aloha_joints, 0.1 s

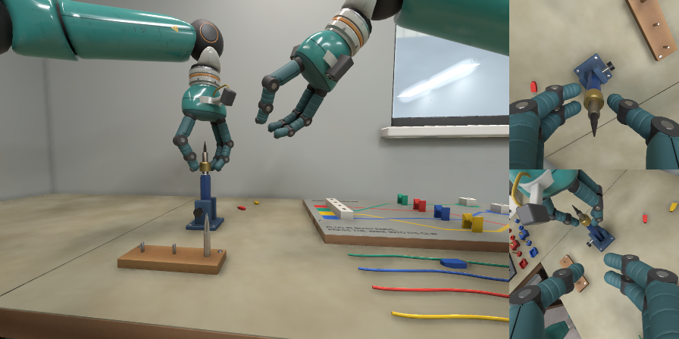R joints 97 50 -37 104 -87 77 -62, 518 21 183, 16 67 -73, 74 -57 -36, 22, tips 0 -20 146, 12 19 146, -12 19 146. L joints 115 57 -67 86 -82 101 -163, 557 155 111, -1 1 -100, -78 62 1, 29, tips 0 24 145, 12 -23 147, -12 -22 147. Torso joints 395. Base. Camera 188 11 122, 99 12 -6, 12 -99 0
[2.000, 0.997, -1.171, 1.494, -1.428, 1.767, -2.844, 0.23, 0.000, 0.024, 0.145, 0.012, -0.023, 0.147, -0.012, -0.022, 0.147, 1.701, 0.875, -0.652, 1.807, -1.513, 1.344, -1.082, 0.17, 0.000, -0.020, 0.146, 0.012, 0.019, 0.146, -0.012, 0.019, 0.146, 0.395, 0.000, 0.000, 0.000]

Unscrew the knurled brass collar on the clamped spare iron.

[2.000, 0.998, -1.171, 1.496, -1.429, 1.766, -2.842, 0.19, 0.000, 0.020, 0.145, 0.012, -0.019, 0.147, -0.012, -0.018, 0.147, 1.701, 0.874, -0.652, 1.807, -1.513, 1.344, -1.081, 0.18, 0.000, -0.020, 0.146, 0.012, 0.020, 0.147, -0.012, 0.020, 0.147, 0.395, 0.000, 0.000, 0.000]
